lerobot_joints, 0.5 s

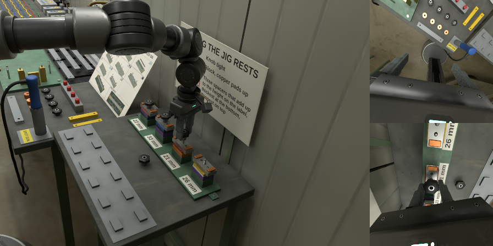R joints 103 47 -131 65 -65 21 -158, 573 -533 114, 0 0 -100, -100 3 0, 35. L joints 127 28 -88 136 -78 36 -157, 352 160 350, 0 0 -100, 0 -100 0, 110. Torso joints 789. Base. Camera -126 -1008 683, 70 48 -53, 61 -79 10
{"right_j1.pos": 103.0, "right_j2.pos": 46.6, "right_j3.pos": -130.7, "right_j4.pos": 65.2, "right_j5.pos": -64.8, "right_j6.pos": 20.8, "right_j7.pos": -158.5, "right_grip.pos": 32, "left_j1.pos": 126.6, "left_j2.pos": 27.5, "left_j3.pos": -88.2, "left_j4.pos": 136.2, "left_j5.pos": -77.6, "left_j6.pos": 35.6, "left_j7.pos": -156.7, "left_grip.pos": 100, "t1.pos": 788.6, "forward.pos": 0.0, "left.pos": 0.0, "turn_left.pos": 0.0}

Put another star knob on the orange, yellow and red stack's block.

{"right_j1.pos": 101.3, "right_j2.pos": 46.4, "right_j3.pos": -130.6, "right_j4.pos": 64.4, "right_j5.pos": -63.5, "right_j6.pos": 20.5, "right_j7.pos": -158.4, "right_grip.pos": 21, "left_j1.pos": 126.6, "left_j2.pos": 27.5, "left_j3.pos": -88.3, "left_j4.pos": 136.2, "left_j5.pos": -77.6, "left_j6.pos": 35.6, "left_j7.pos": -156.8, "left_grip.pos": 100, "t1.pos": 788.7, "forward.pos": 0.0, "left.pos": 0.0, "turn_left.pos": 0.0}
